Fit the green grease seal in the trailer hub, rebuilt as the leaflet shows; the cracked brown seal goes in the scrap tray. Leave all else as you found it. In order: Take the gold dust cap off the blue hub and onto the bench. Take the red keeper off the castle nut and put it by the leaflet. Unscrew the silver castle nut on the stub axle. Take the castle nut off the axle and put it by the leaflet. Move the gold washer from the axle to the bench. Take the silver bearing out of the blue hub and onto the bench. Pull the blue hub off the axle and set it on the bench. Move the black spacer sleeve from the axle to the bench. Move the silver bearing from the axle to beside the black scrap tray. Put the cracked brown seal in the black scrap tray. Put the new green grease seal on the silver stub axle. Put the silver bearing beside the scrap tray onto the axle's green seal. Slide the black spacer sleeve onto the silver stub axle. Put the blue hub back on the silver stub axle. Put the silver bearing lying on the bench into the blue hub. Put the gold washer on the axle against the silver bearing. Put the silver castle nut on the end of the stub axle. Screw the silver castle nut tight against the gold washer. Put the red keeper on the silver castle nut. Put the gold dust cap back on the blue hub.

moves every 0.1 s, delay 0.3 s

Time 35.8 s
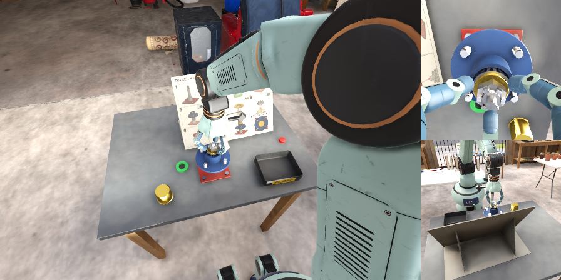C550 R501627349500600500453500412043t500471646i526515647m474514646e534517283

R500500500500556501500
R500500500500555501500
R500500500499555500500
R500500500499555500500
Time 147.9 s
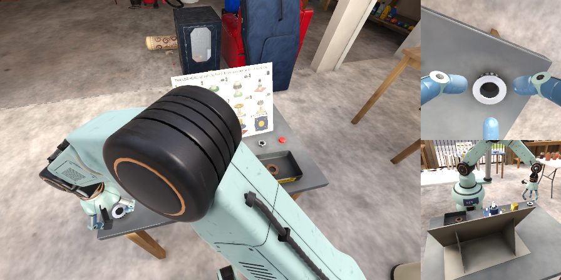C550 R424650301500600500400500491057t500463639i532518639m468518639e492536278

R497506505t500499500
R495512509
R496518507
R498520504
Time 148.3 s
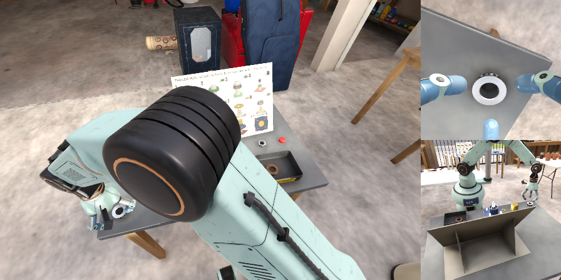C550 R423651301500600500400500491058t500463639i532518639m467519639e490538278

R499518502
R499514501t500502498i496498494m504498494
R500508500t500505494
R500503500i496498494m504498494
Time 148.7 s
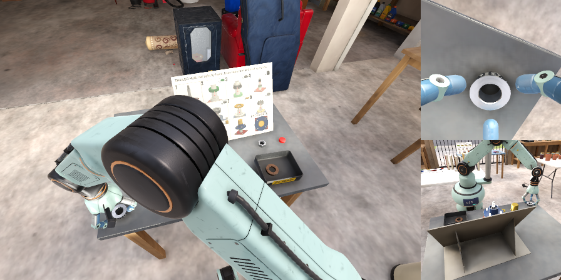C550 R422658303500600500400500491059t500463639i532518639m467519639e487543281

Ri496498498m504498498
Ri496498499m504497499
R500500500t500501500i496498500m504497500
Rt500502500i498499500m504497500
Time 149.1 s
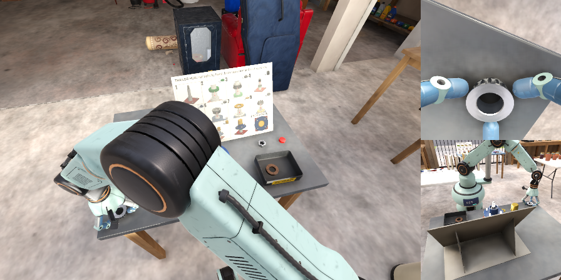C550 R422661304500600500400500491049t500467633i528516633m472516633e486544281

Rt500503500i500500499m501500500
Rt500501500i497498498m503499498
Rt500505498i491495495m508496495
Rt500509496i486492492m513492492
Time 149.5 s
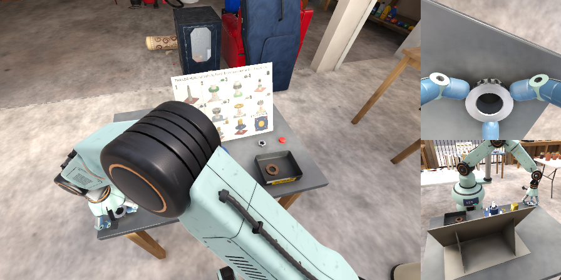C550 R422661304500600500400500491044t500468633i526515633m475514633e486544281

Rt500510496i486492492m514492492
Ri487493493m513493493
Ri487493494m513494494
hold
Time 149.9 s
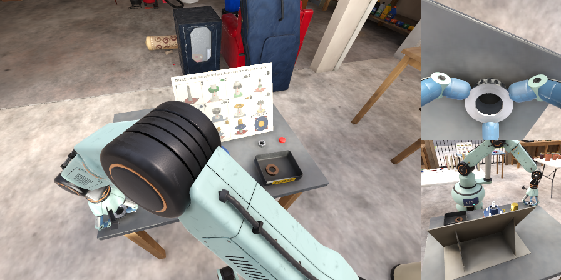C550 R422661304500600500400500491041t500469633i524514631m476513631e486544281

hold
R500496500
R500491500
R500483499
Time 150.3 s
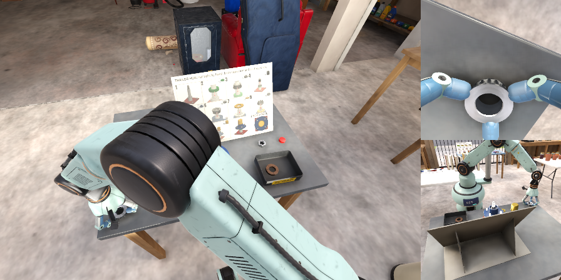C550 R422661304500600500400500491041t500469633i524513632m477513631e486544281

R501473499
R501461500
R502453501
R509451505
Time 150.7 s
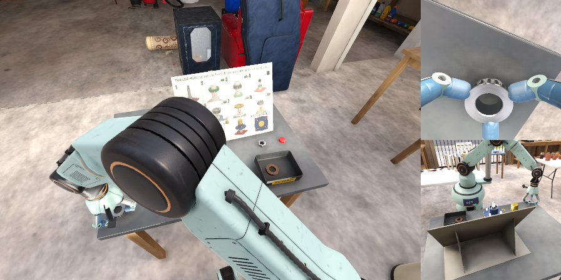C550 R422652303500600500400500491041t500469633i524513632m477513632e489540280

R519455510
R530467517
R539478523
R543487525
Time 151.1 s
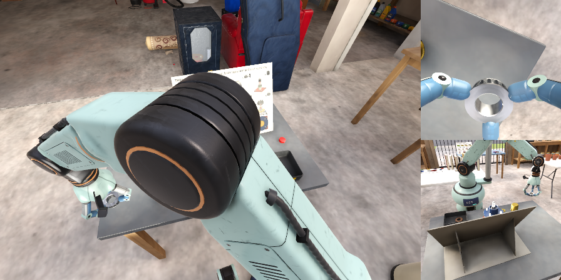C550 R428632307500600500400500491041t500469633i524513632m477513632e498530277

R545491525
R545493526t500510495i488493494m512493494
R546493526
R546493526
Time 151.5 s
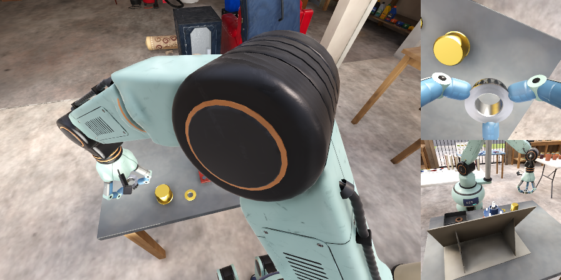C550 R444627316499600500400499491041t500469633i524513632m477513632e511523278

R545493526
R544493526
R545493526
R545493525
